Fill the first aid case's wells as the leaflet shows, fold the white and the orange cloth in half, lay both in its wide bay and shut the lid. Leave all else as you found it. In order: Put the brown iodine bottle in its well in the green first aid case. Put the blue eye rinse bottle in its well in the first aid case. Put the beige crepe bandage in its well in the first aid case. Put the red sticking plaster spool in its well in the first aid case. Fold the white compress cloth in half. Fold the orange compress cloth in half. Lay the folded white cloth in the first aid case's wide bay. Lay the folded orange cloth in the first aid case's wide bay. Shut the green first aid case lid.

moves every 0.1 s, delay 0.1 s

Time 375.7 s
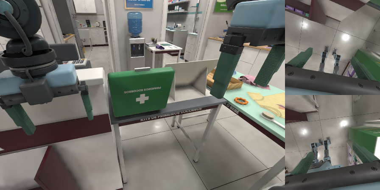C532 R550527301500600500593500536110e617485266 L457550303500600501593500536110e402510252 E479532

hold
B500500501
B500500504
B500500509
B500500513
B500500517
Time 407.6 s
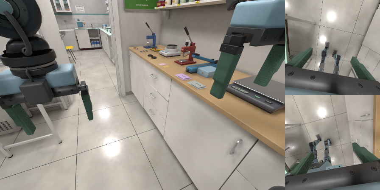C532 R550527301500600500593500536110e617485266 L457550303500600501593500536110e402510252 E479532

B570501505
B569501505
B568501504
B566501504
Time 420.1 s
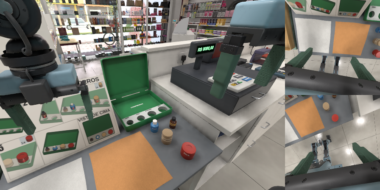C532 R550527301500600500593500536110e617485266 L457550303500600501593500536110e401510252 E479532

B514493539
B511495531
B508496524
B506497516
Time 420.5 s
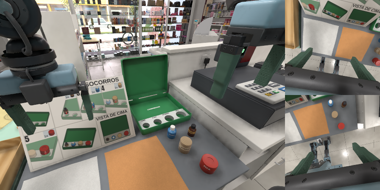C532 R550527301500600500593500536110e617485266 L457550303500600501593500536110e401510252 E479532

B503498509
hold
hold
hold
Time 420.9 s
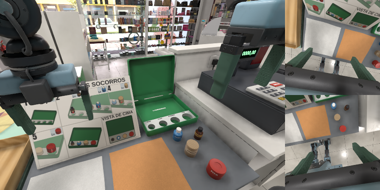C532 R550527301500600500593500536110e617485266 L457550303500600501593500536110e402510252 E479532

hold
hold
hold
hold
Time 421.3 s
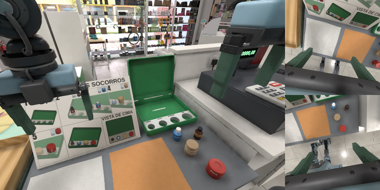C532 R550527301500600500593500536110e617485266 L457550303500600501593500536110e402510252 E479532

hold
R500501500e501498501 L500501500e499499500
Re501494501 Le499496500
Re502490501 Le499493499
Re502489501 Le499492499
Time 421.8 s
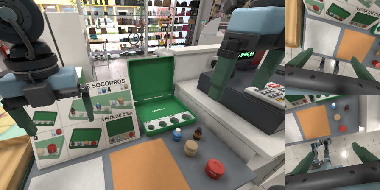C532 R549530302500600500593500536110e617486267 L457553304500600501593500536110e401511253 E479532

R500500501e501490500 L500500500e499492499
R500500500e501494500 L500500500e500496499
hold
hold
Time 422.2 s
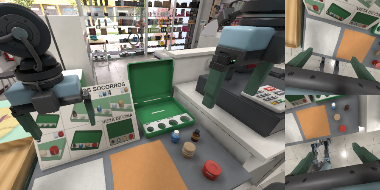C532 R549534303500600500593500536110e617487268 L456557306500600501593500536110e400513254 E479532

hold
hold
R500500500500500500460 L495503497500495500460
R500500500500500500460 L489506493500490500460
R500500500500500500460 L483509490500486500460
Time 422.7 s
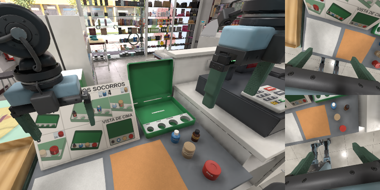C532 R549534303500600500593500536110e617487268 L456557305500600501592500538110e399513253 E479532

L481510489500483500460
L480511488500482500460
R500499500500500500460 L480512487500482500473
R500499500500500500462 L479512487500481500500
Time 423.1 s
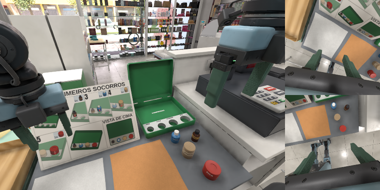C532 R549534303500600500593500536093e617487268 L448562300500600501580500560053e392515247 E479532

R500500500 L479512488500481500500e485502482
L479512488500482500500e486502482
L479511487500482500500e486504482
L479511487499481500500e486505482
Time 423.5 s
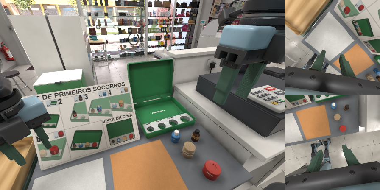C532 R549534303500600500593500536055e617487268 L438567295500600501560499580040e385516239 E479532

L479511487499481500500
L480511488500482500500
L480512488500482500500
L480512487500481500500
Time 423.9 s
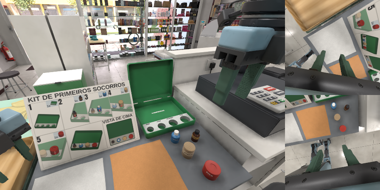C532 R549534303500600500593500536055e617487268 L429573289500600500535500594040e379519231 E479532

L479512487500481500500
L479511487500482500500
L479511488500482501500e492505481
L479512488500481501500e492506480
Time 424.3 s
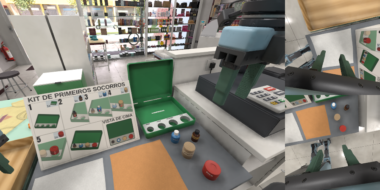C532 R549534303500600500593500536055e617487268 L420578284501600501507499600040e373523222 E479532

L480512487500481500500e492508479
L480511487499482500500e492508479
L481510489500483500500
L485509491500486500500
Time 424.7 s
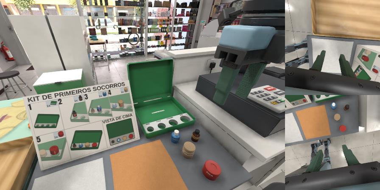C532 R549534303500600500593500536055e617487268 L411583278500600500478500598040e370526213 E479532

L489507493500490500500
L494503497
L498501499
hold
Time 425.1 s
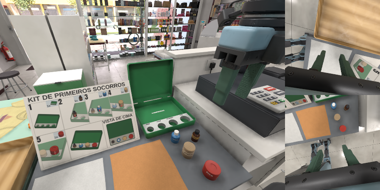C532 R549534303500600500593500536055e617487269 L406586275500600500463500593040e368529208 E479532

hold
E501502
E508516
E519537
E526551
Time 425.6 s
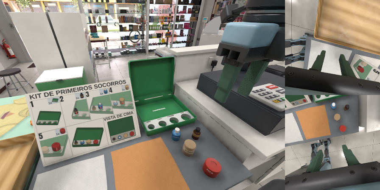C534 R550534303500600500594500534055e618486267 L406585277500600500465500594040e368528211 E480534

E523547
hold
hold
hold
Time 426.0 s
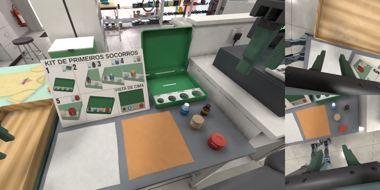C544 R557530300500600500597500525055e621483258 L411582288500600500474500596040e367525225 E485545

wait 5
R501500501
R503500502500501500500
R505499503501502501500
R507499504501503502500e505503494
